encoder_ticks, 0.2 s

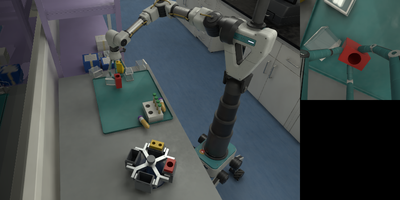R joints 53 91 -73 95 88 -70 -61, 387 -670 112, 0 0 -100, 41 91 0, 39, tips 0 -24 198, 24 13 199, -24 13 199. Torso joints 445. Base. Camera 1092 459 1054, -50 -56 -66, -75 66 1
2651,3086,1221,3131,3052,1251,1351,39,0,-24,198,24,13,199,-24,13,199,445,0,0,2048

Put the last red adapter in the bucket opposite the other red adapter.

2686,3097,1273,3182,3055,1164,1405,24,0,-8,193,-1,0,190,1,0,191,445,0,0,2048
